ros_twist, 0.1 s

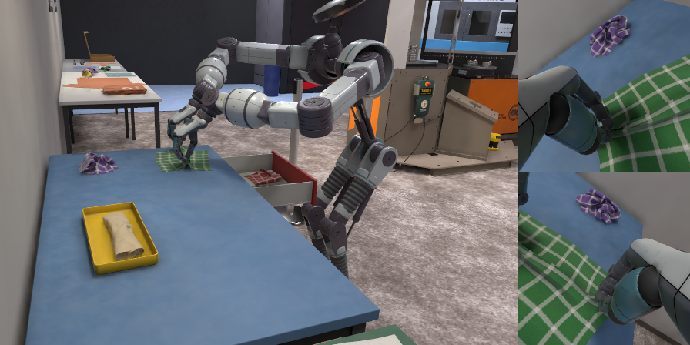R 785 -129 902, 2 -1 -100, 100 2 2, 0, tips 21 58 150, 29 68 155, 6 61 151. L 809 87 899, 1 1 -100, -100 -3 -1, 0, tips 22 -51 152, 32 -66 154, 5 -65 153. Base. Camera 1183 1773 1433, -36 -87 -33, -93 37 4

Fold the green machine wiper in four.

right_twist: {linear: {x: 0.000, y: 0.000, z: 0.000}, angular: {x: 0.00, y: 0.00, z: 0.00}}
right_gripper: {position: 0.000}
right_thumb: {thumb_x: 0.000, thumb_y: 0.000, thumb_z: 0.000}
right_index: {index_x: 0.000, index_y: 0.000, index_z: 0.000}
right_middle: {middle_x: -0.003, middle_y: -0.016, middle_z: 0.001}
left_twist: {linear: {x: 0.000, y: 0.000, z: 0.000}, angular: {x: 0.00, y: 0.00, z: 0.00}}
left_gripper: {position: 0.000}
left_thumb: {thumb_x: 0.000, thumb_y: 0.000, thumb_z: 0.000}
left_index: {index_x: 0.000, index_y: 0.000, index_z: 0.000}
left_middle: {middle_x: 0.000, middle_y: 0.000, middle_z: 0.000}
cmd_vel: {linear: {x: 0.000, y: 0.000}, angular: {z: 0.00}}
